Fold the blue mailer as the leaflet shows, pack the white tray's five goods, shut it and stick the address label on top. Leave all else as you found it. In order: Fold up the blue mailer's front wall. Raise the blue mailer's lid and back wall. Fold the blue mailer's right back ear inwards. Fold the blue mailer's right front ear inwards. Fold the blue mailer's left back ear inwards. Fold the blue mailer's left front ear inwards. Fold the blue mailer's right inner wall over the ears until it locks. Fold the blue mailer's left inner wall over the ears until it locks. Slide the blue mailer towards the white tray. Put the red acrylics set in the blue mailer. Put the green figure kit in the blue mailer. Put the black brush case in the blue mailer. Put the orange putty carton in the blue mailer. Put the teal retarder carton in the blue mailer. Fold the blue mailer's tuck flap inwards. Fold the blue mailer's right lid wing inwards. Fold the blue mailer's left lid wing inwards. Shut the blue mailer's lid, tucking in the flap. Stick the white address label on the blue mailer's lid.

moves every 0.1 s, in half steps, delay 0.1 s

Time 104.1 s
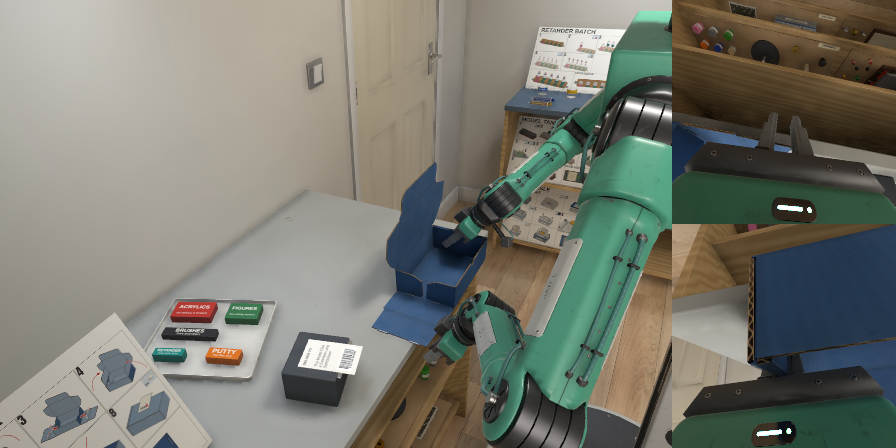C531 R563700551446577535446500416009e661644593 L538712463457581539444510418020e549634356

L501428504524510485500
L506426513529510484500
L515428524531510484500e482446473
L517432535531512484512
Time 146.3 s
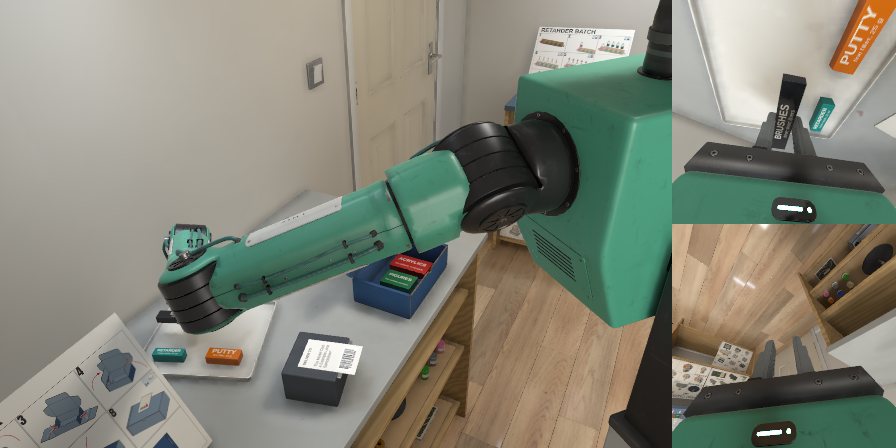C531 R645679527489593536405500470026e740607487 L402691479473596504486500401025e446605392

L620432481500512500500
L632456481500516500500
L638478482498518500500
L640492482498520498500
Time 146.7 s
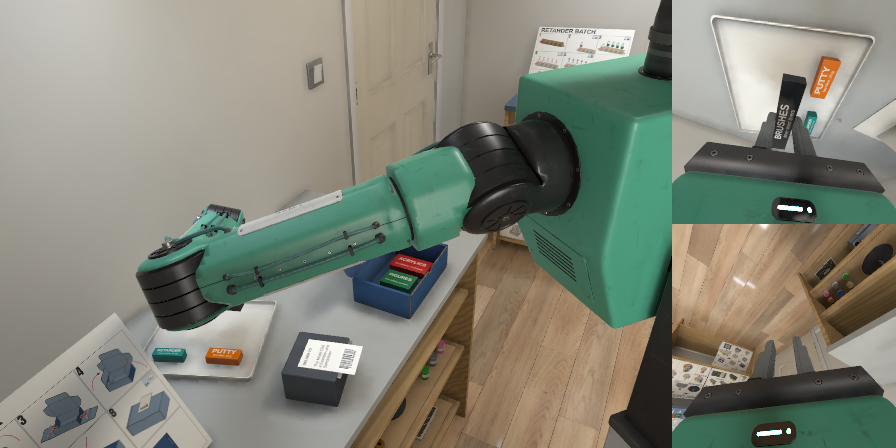C531 R645679526489593536405500470026e740607487 L428679475472596507476500403025e444595383

L640498480500520498500
L641498478500520500500
L641498478500520500500e503514508
L640498480498520500500
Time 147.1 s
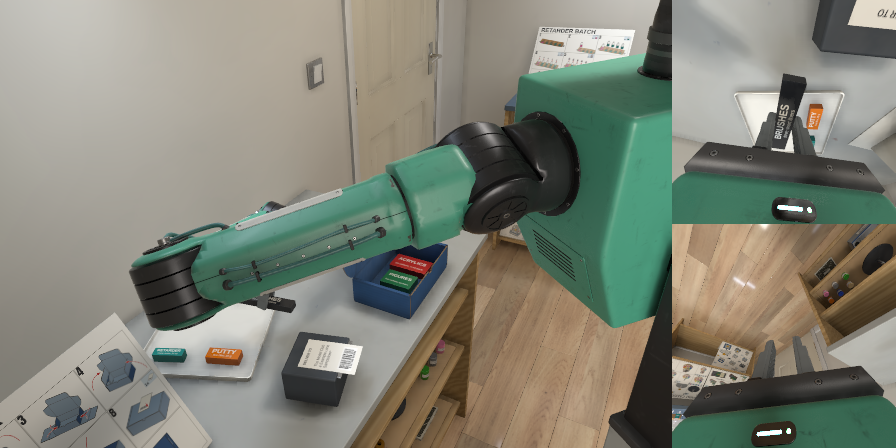C531 R645679527489593536405500470026e740606487 L457678471474596511462500408025e444595382

L640498482500520498500
L639500488500518498500
L628500512500514500500
L613500541498510500500
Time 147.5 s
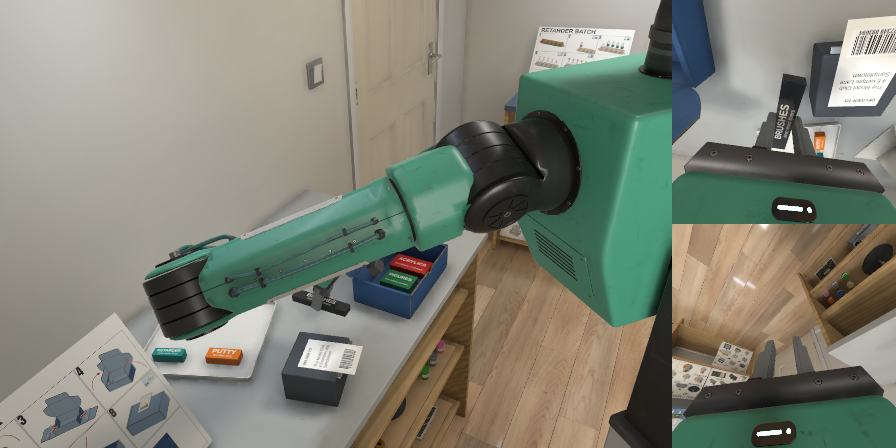C531 R645679527489593536405500470026e740606487 L487678468476596514449500414025e448609388

L593502566e541602597
L579502582
L574500588
L573502585
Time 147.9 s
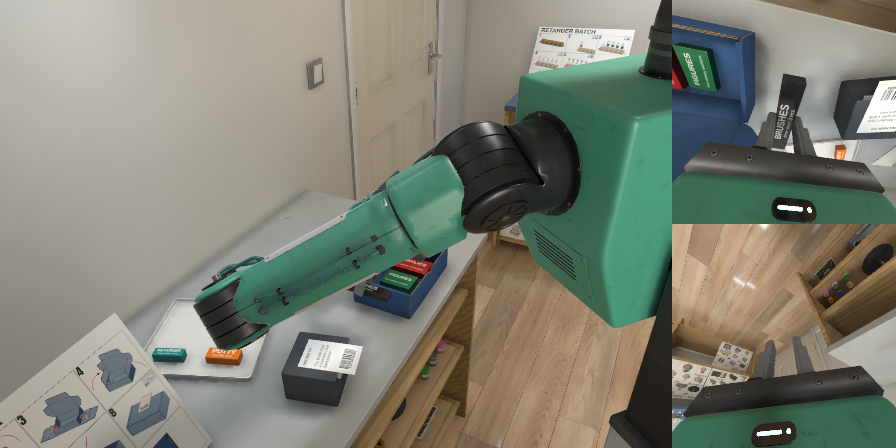C531 R645679527489593536405500470026e740607487 L507679483477596514447499415025e458629410

L565520578
L551542568
L526564544e536528533
L503578521e518518505
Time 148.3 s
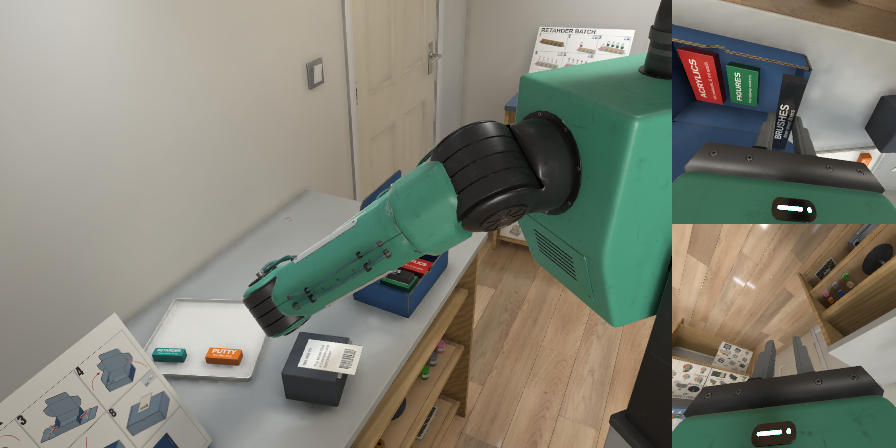C531 R645679527489593536405500470026e740606487 L520687500476596514447499415025e469639425

L491578505e510516489
L490570501e510516489
L494552499
L498534498
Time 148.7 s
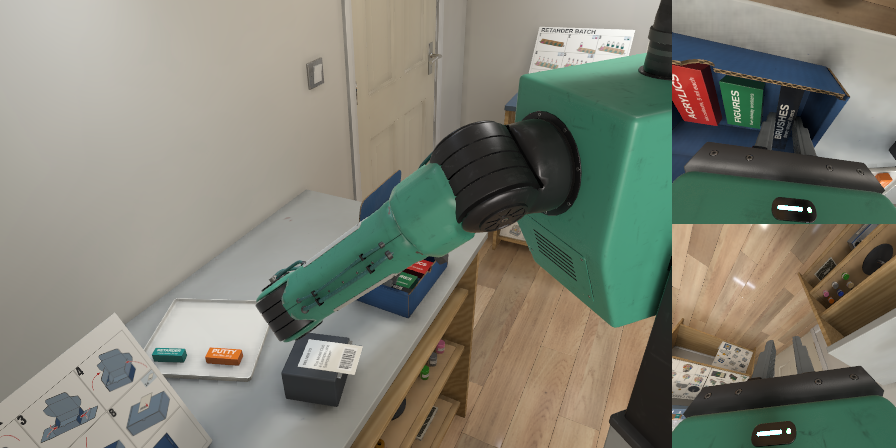C531 R645679527489593536405500470026e740607487 L518702501477596514447500415025e472642423

L498518498
hold
L498502498
hold
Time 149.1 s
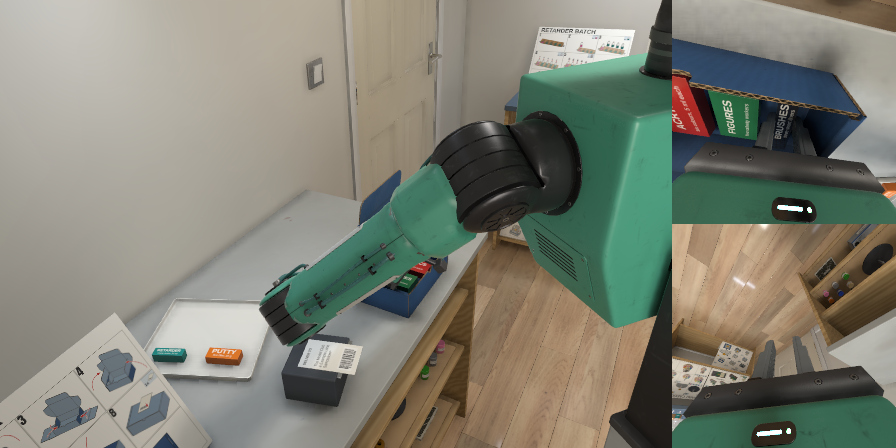C531 R645679527489593536405500470026e740607487 L518704501477596515447500415025e472643422

L498502498500500500514
L498502498500500500509
hold
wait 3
L498492498
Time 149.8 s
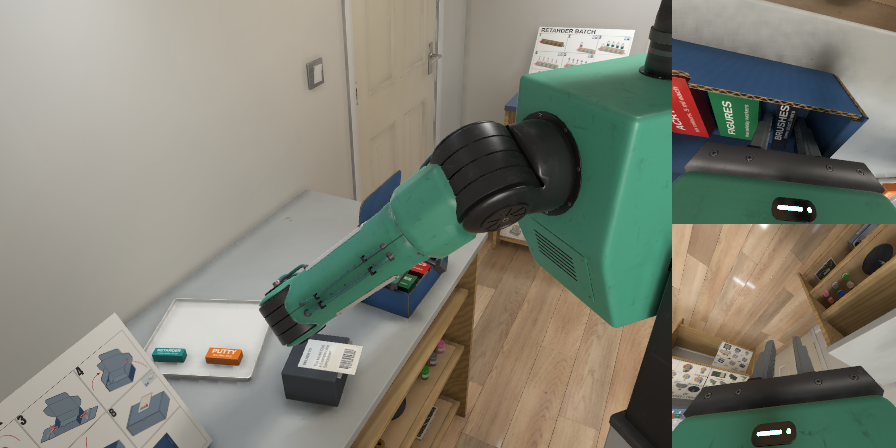C531 R645679527489593536405500470026e740607487 L518705501477596514447500415034e472643422

L501456496
L503418494
L498402486e477470509
L488406472500500500505
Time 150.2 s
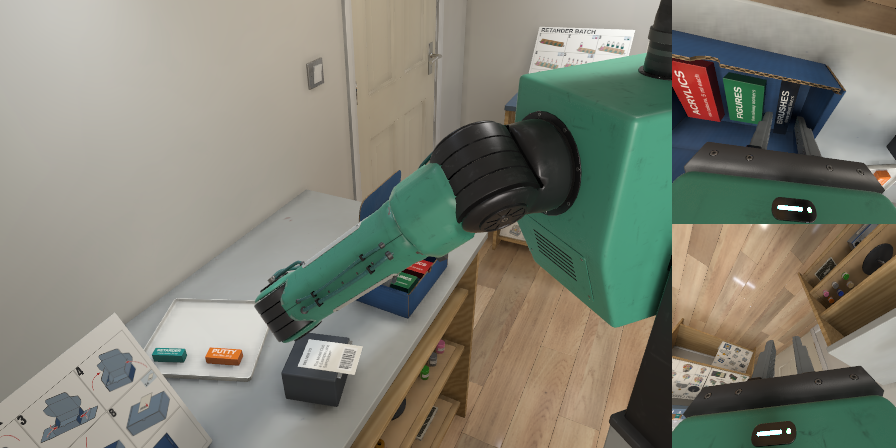C531 R645679527489593536405500470026e740606487 L518690500477596515447500416034e469639423

L466428443500498500500
L444456413500494500503
L432476397500494500500
L429488393500494500504
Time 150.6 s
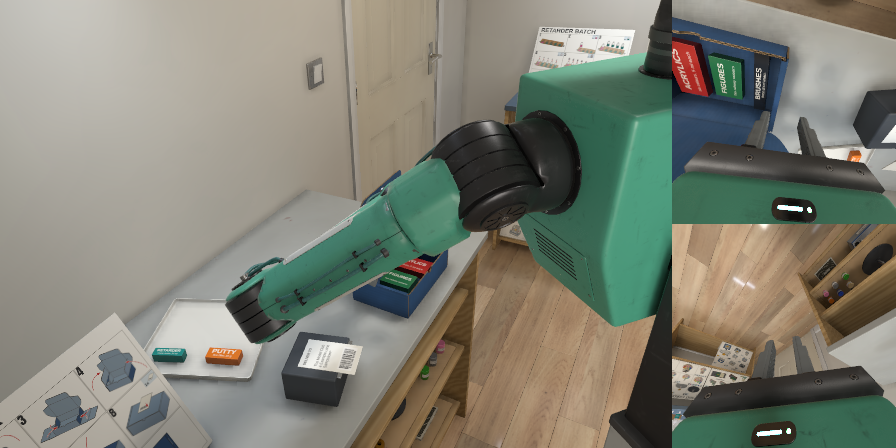C531 R645679527489593536405500470026e740606487 L508679484476596515449500414042e458629408

L422494400500494500500e445408395
L412496410498494500500e450390402
L396500438498488500500e461392420
L384502465500482500500
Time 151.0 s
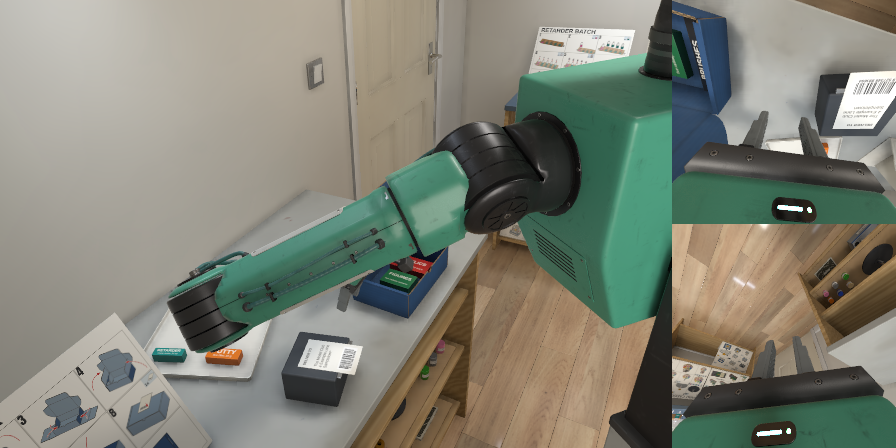C531 R645679527489593536405500470026e740606487 L489679466476596513454500411046e447607387

L375506484500478500500
L373506496500478500500
L375506500500478500500
L373504500500478500500
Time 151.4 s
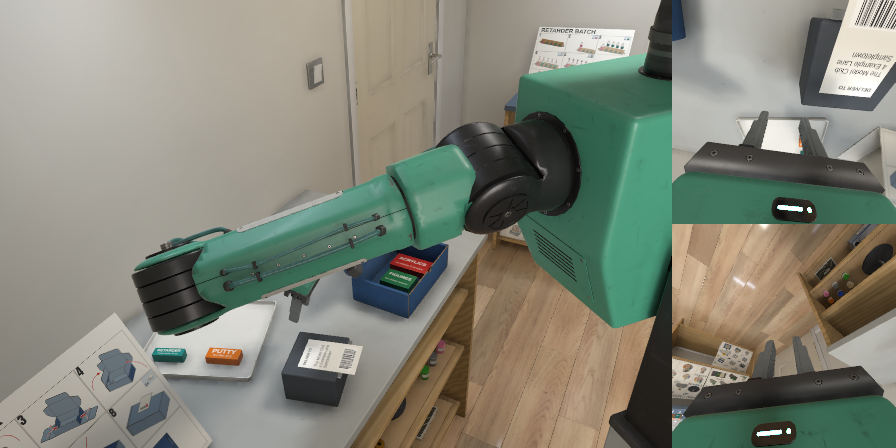C531 R645679527489593536405500470026e740607487 L461680465474596508470500405046e444593379

L375508496500480500500
L380514493502482502500
L401528486502486502500
L422540479
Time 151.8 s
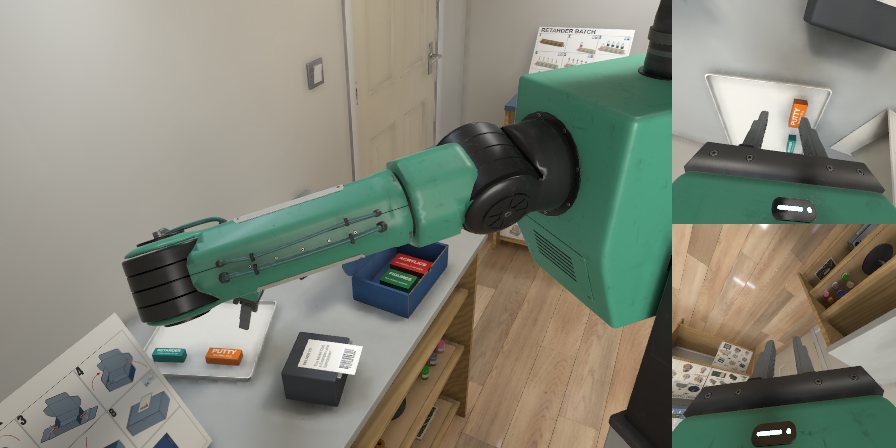C531 R645679527489593536405500470026e740607487 L436684463473596505483500402046e444590378

L439550473
L452552471
L473532480
L491510493
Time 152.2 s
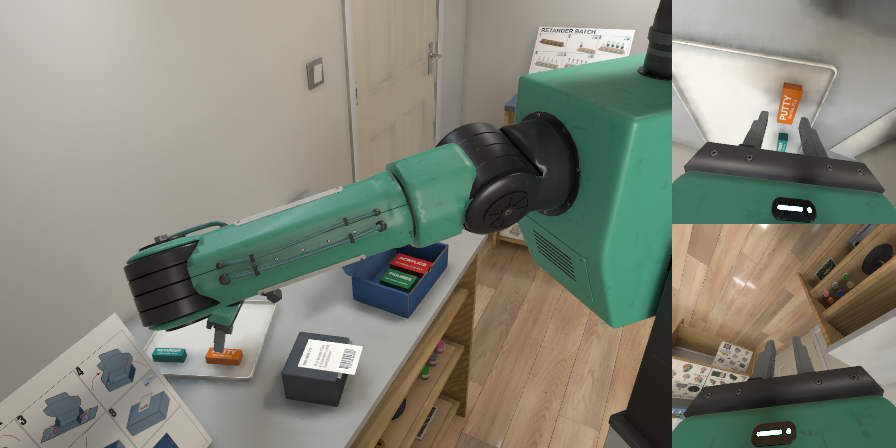C531 R645679527489593536405500470026e740607487 L425694459473596505483500401046e445591378

hold
hold
hold
hold
L500520498
